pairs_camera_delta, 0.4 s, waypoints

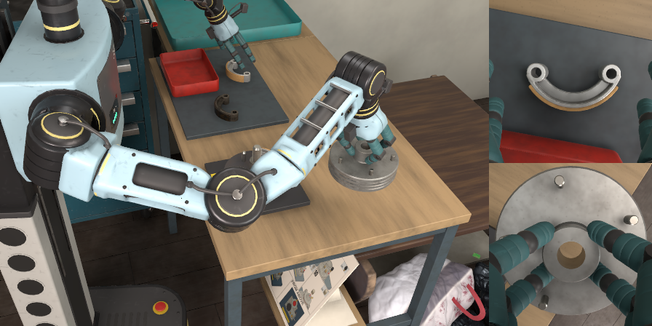R 243 -30 1096, 22 53 82, 76 43 -49, 23, tips 18 -19 130, 19 20 131, -19 20 130, -19 -19 130. L -24 -331 1626, 36 56 74, 47 58 -67, 112, tips 19 66 131, 19 -66 131, -19 -66 131, -19 66 131. Base. Camera 887, 2 -76 -65

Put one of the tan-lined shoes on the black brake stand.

R: position x=-1 y=-2 z=-2 rotation rx=+0.1 ry=+0.0 rz=+0.0 grip=-15 thumb thumb_x=-1 thumb_y=+27 thumb_z=-12 index index_x=+2 index_y=-42 index_z=-29 middle middle_x=+2 middle_y=-39 middle_z=-24 ring ring_x=+2 ring_y=+36 ring_z=-21 | L: position x=+1 y=+35 z=+27 rotation rx=-11.7 ry=-13.9 rz=+17.4 index index_x=+0 index_y=+0 index_z=+0 middle middle_x=+0 middle_y=+0 middle_z=+0 ring ring_x=+0 ring_y=+1 ring_z=+0
